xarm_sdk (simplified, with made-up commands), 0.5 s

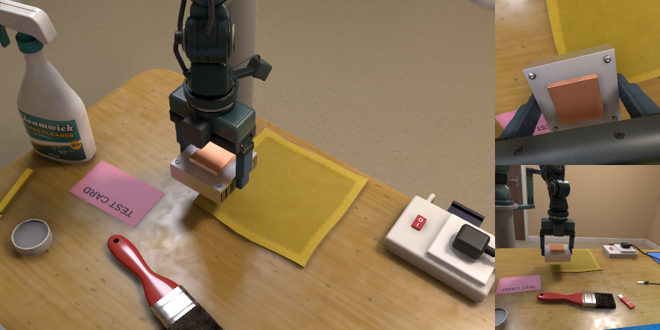R 507 -84 821, 0 0 -100, 68 74 0, 90. Camera 1038 -122 1423, -65 11 -75, 14 99 2
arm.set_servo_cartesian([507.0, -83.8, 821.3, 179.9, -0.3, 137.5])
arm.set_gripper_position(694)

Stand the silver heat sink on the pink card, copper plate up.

arm.set_servo_cartesian([496.1, -207.4, 809.1, 180.0, 0.1, 140.4])
arm.set_gripper_position(617)
